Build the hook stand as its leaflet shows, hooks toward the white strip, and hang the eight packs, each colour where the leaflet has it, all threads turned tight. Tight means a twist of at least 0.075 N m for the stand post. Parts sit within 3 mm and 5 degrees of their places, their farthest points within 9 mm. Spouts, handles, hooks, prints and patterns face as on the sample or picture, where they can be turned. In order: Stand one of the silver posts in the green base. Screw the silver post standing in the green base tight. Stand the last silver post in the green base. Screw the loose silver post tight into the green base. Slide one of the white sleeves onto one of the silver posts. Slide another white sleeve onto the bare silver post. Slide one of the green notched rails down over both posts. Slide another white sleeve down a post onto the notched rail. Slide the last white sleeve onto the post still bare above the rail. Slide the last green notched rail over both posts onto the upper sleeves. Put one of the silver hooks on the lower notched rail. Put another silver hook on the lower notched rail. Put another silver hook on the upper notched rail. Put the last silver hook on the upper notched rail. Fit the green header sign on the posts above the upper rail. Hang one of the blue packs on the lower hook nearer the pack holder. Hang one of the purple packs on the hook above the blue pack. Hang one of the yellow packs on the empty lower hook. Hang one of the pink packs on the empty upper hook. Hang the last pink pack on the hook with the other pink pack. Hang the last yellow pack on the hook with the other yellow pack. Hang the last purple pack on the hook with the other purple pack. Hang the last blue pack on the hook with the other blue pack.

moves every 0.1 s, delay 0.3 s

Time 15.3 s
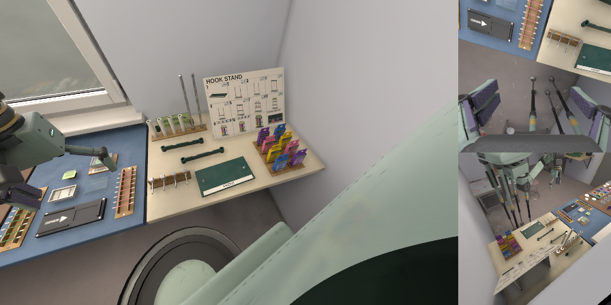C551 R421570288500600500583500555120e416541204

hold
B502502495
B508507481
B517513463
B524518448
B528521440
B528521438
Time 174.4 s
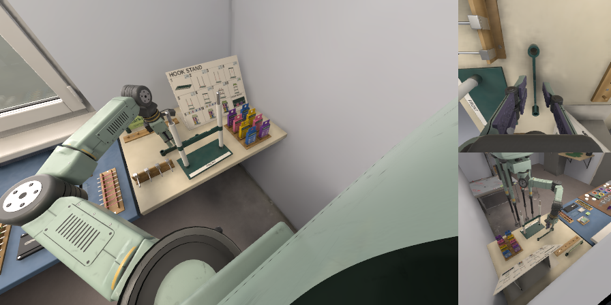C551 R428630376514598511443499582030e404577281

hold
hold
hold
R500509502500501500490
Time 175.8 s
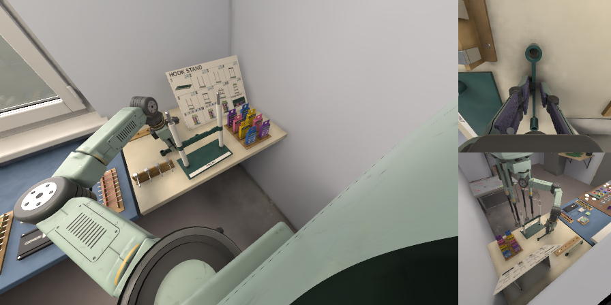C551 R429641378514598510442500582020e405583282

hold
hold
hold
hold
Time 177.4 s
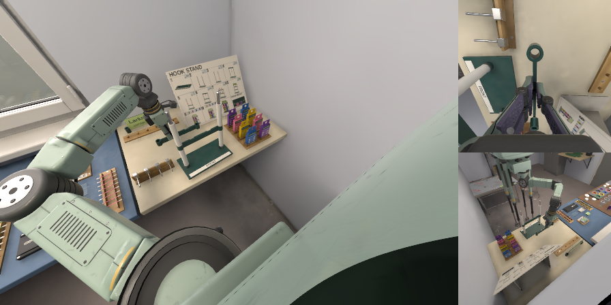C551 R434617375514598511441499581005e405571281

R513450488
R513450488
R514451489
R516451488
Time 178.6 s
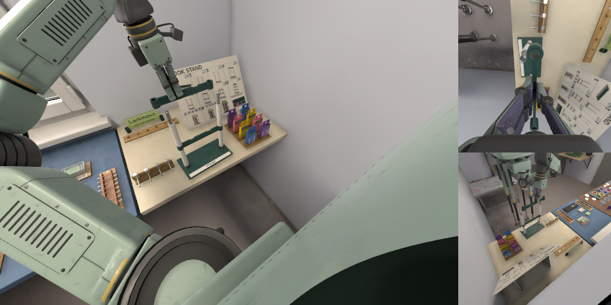C551 R457559360513599511440499580005e413539281

R500504500
hold
hold
hold
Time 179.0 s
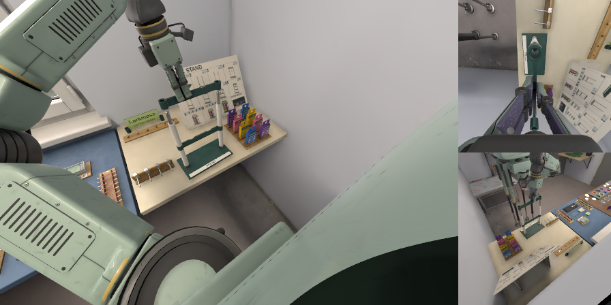C551 R462560358514599511440500580005e413539281

hold
R500504501
R500509501
R500510501
R499509501
R499510500
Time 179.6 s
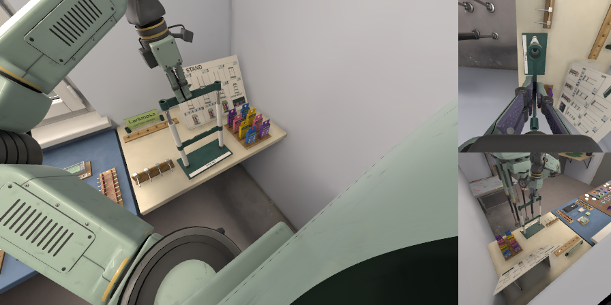C551 R462561358514598511440500580005e413540281

R500514500
R500518500
R500520500
R500518500
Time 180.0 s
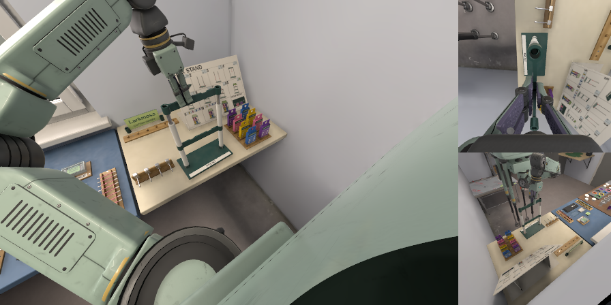C551 R462565359514598511440500580005e412542281

R500513499
R501507499
hold
hold
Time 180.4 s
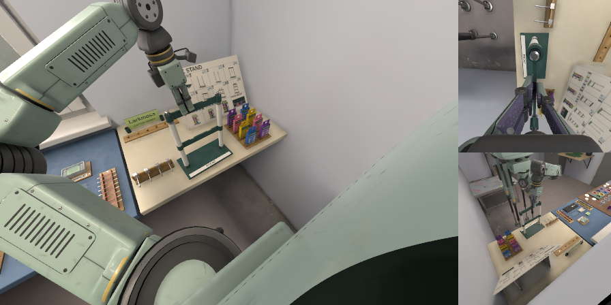C551 R462573358514598511440500580005e410546280

R500500500500500500514
hold
hold
hold
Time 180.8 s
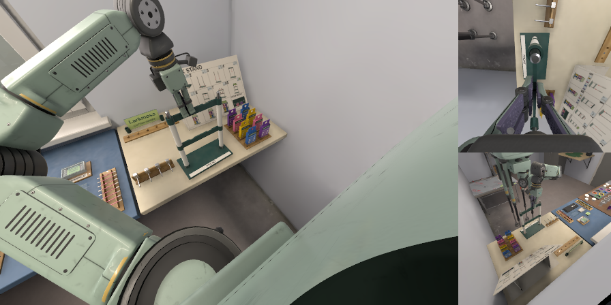C551 R462575358514598511440500580005e409546280

hold
hold
hold
hold
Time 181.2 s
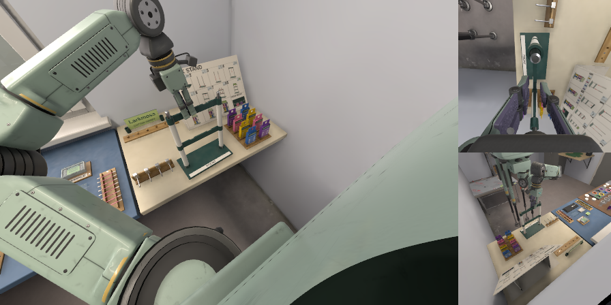C551 R462575358514598511440500580020e409546280

R498491499
R497481497500501500503
R498477493500505502503
R500480489501510504500
R501488482501514506500
R502498476501517507500
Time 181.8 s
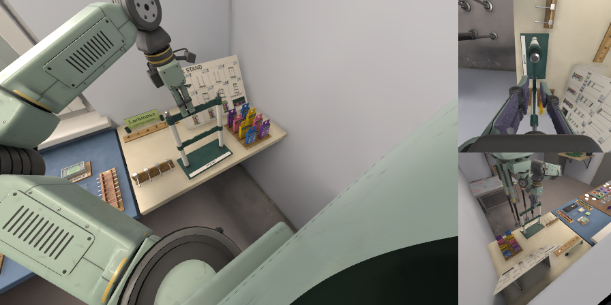C551 R462571358514598511440500580021e410545279

R501507474501518507500
R499513475501518507500
R496517477501517507500e492502479
R495520478501517507500e493500477
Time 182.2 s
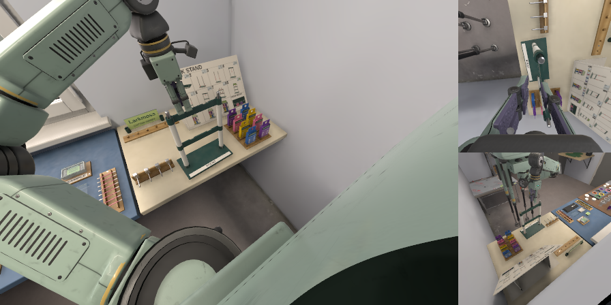C551 R462566351508599510456494590023e410542277

R493522481501517507500e492506481
R491524484501518507500e493506480
R489525486500518507500e495501478
R488526487500518507500e494506479
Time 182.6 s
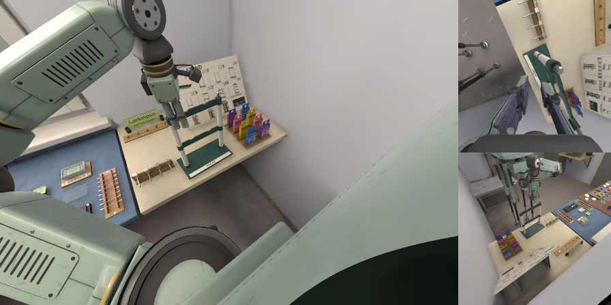C551 R461573340500599511482489598023e406544269

R487527490501517507500
R486528493501517507500
R485529494501517507500
R485528496501517507500
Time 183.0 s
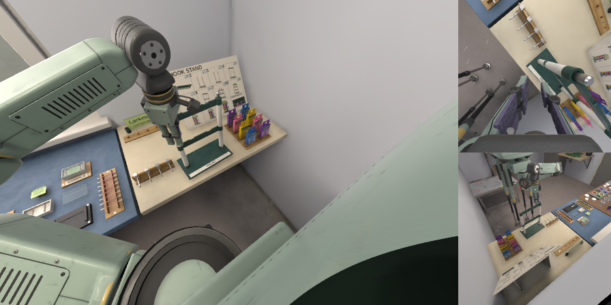C551 R456584334493599514510487599023e403547260

R485529498501517507500
R485530501501517507500
R484531503501517507500
R484531505502517508500
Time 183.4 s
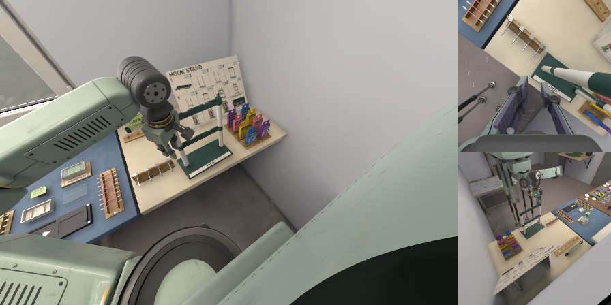C551 R450596332487597518535488593023e400555254

R485532507502517508500
R486532510502517508500
R487533512501517507500
R489532513501517507500
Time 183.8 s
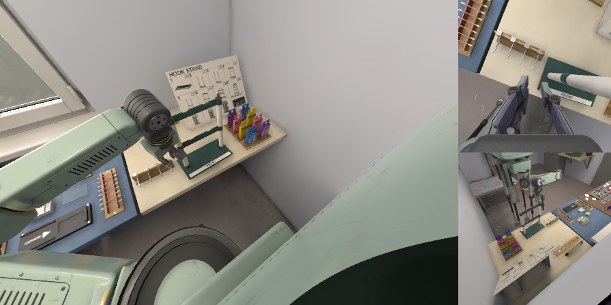C551 R444609333482595524559491581023e398564249

R492527512502514506500
R494521509502511505500
R496514506
R498508503
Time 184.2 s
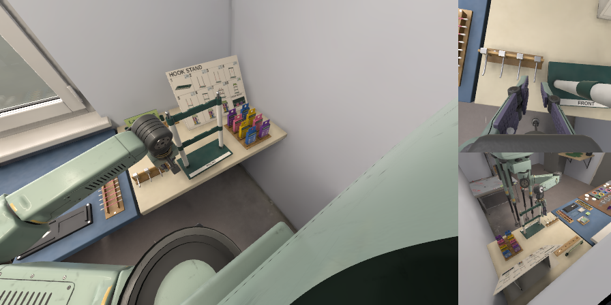C551 R438623337479593530577497563023e398571246

R500504502500500500500
hold
R500500500
hold
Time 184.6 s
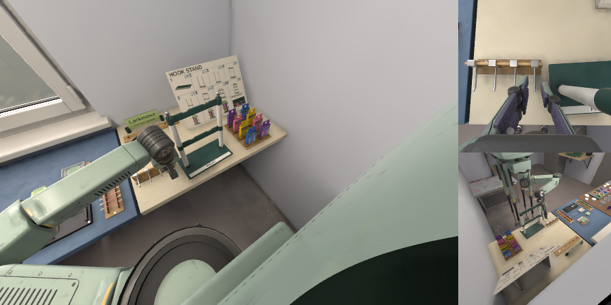C551 R436630340478591534583500555023e397574246

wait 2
R498509503500500500492e499509501
R495518506500501500500
R494521507
R495518507
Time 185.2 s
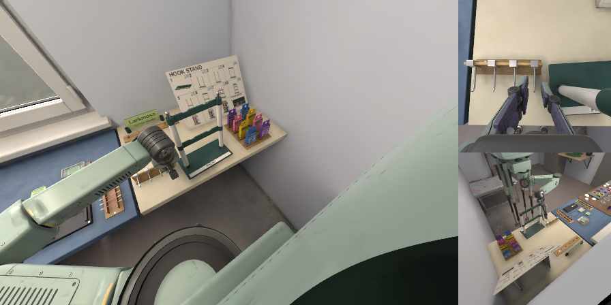C551 R436630340478591534583500555023e397574246

R498511504
hold
R500500500
R499500500500500500485
